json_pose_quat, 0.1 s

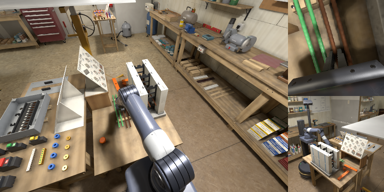R 703 92 24, 31 -1 -95, -3 -100 0, 12. Base. Head -20 47. Camera 16 126 920, 64 -24 -73, -35 -94 0
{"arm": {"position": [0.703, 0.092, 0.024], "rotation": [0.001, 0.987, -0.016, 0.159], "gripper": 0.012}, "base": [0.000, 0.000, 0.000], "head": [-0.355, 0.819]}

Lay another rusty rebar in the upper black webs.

{"arm": {"position": [0.704, 0.091, 0.033], "rotation": [0.001, 0.987, -0.016, 0.158], "gripper": 0.000}}
